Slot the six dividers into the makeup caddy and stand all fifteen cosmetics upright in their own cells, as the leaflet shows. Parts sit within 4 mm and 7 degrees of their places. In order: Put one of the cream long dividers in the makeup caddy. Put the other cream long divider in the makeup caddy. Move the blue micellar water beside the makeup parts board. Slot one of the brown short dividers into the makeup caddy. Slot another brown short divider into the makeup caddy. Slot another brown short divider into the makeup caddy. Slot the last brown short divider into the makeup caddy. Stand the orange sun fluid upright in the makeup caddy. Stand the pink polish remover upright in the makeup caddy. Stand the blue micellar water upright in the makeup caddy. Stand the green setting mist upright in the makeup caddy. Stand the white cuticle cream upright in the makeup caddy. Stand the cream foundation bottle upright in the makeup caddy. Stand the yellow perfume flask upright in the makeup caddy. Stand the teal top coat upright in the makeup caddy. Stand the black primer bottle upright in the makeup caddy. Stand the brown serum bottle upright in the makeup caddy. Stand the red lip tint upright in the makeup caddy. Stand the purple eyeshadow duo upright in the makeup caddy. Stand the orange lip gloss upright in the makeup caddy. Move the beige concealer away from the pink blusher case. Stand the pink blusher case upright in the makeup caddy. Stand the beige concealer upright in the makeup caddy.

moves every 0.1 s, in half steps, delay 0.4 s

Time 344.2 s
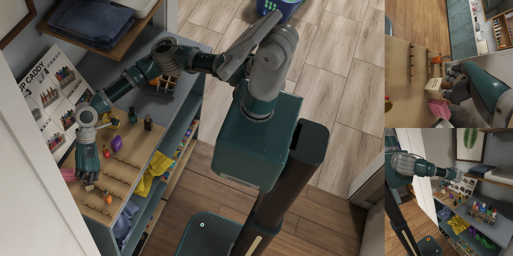C557 R428808398464592483543500410030t515525624i524569625m506569625r490540566l478539560e497735467

Rt500504500i500495500m500495500
Rt500504500i500494500m500495500
Rt500499500i500494500m500497500
Rt500504499i500498499m500498499
Rt501512496i499496498m500496497r500500498l501500498
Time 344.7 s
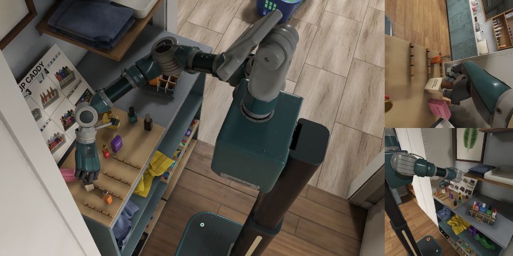C557 R428808398464592483543500410019t515530624i524564626m506564625r490540566l478539560e497735467

Rt502519494i499495497m500494496r500500497
Rt501514496i499495498m500495498l501500497
Ri499494498m499494498r500500497l501500497
R502496496r500500497
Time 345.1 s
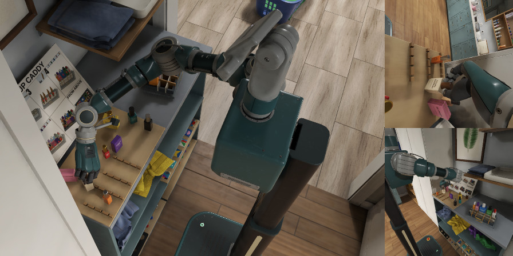C557 R428808398464592483543500410016t515529625i524560626m506560626r490540566l478539560e497735467

R502490496r500500497l501500497
R502482499
R502478499r500500497l500500498
R502478499
